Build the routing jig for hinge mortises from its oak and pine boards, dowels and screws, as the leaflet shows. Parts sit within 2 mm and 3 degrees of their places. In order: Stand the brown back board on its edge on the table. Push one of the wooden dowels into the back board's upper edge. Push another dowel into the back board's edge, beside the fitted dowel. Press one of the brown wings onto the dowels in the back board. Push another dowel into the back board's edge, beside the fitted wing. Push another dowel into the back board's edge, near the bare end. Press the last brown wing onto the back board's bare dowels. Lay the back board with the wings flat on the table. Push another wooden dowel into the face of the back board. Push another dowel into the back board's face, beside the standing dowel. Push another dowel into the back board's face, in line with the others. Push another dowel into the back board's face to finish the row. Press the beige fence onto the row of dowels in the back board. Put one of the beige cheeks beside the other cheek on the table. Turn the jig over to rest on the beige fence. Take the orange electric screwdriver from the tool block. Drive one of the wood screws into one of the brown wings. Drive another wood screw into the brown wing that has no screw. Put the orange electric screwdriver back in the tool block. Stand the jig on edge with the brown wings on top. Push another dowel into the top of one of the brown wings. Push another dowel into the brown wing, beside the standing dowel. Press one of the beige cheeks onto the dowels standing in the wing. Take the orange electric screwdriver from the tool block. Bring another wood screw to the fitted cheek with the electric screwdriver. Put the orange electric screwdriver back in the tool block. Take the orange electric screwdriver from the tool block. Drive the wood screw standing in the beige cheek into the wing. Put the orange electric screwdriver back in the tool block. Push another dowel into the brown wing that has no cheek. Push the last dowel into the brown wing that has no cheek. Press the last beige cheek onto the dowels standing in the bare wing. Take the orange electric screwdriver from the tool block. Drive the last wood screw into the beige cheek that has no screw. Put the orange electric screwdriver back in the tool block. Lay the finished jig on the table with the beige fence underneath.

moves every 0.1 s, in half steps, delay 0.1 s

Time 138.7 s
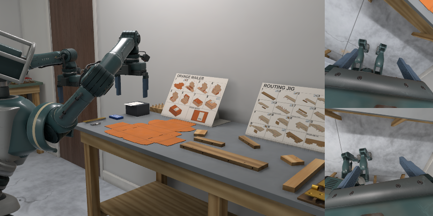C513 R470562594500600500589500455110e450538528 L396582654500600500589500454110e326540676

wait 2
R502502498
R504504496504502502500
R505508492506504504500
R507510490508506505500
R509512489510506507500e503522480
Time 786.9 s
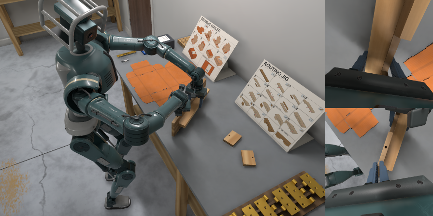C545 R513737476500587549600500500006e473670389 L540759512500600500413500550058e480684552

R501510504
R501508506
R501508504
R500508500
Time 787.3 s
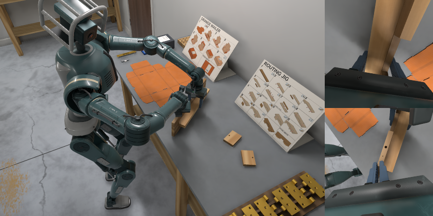C545 R513739477500587549600500500006e474671389 L540759512500600500413500550058e480684552

R500508500
R500508502
hold
hold
hold
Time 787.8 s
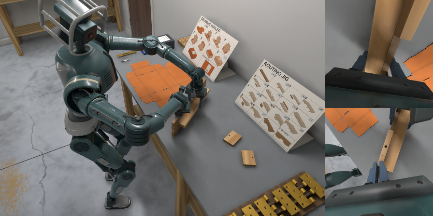C545 R513740477500587549600500500006e474671389 L540759512500600500413500550058e480684552

R500506502500500500514
hold
hold
hold
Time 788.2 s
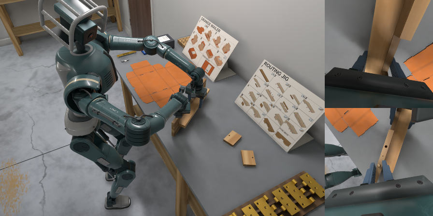C545 R513740477500587549600500500020e474672389 L540759512500600500413500550058e480684552

R500492500
R502480500
R498476499494500499500
R489486498480500501500
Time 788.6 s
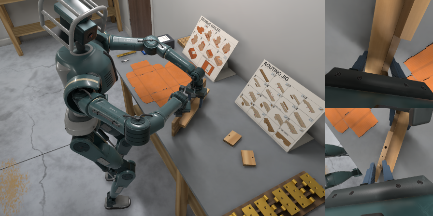C545 R513739477500587549600500500020e474671389 L540759512500600500413500550058e480684552

R484496500469500501500
R483498498465500500500
R487500497471500501500
R493506498
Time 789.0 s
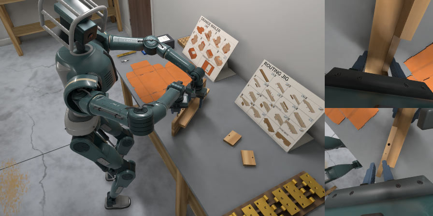C545 R510736477500596529600500500020e477665395 L540759512500600500413500550058e480684552

R498512499496500501500
R500516500
R500522500
R500528500
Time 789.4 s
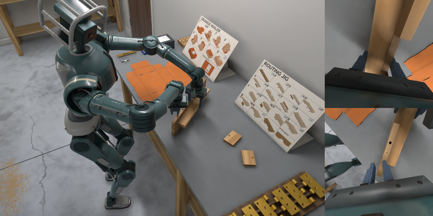C545 R509738476500597526600500500020e479663397 L540759512500600500413500550058e480684552

R500532500e506506507
R500536500
R500540500
R500544500
